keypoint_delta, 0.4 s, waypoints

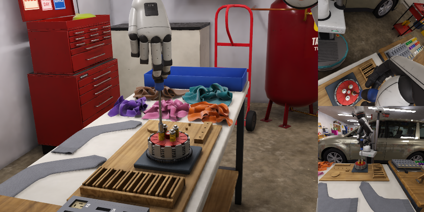R -9 201 987, -4 94 33, 12 33 -94, 36, tips 22 38 177, 34 95 178, 9 95 178, -14 57 94, -30 55 84. Base. Camera 506, -1 30 95, 100 4 0

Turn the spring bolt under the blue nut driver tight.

R500500499501503492498497509t499503500i500491500m500496500r500500499l500501499 B500500500
